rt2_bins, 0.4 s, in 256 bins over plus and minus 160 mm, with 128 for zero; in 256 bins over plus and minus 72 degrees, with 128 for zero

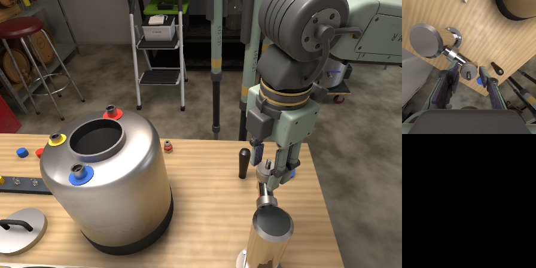R 542 -422 204, 0 0 -100, -100 -8 0, 44. Base. Camera 744 -640 553, -66 31 -69, 46 89 -4

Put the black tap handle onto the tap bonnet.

0 126 129 162 128 128 159 133 128 128 128
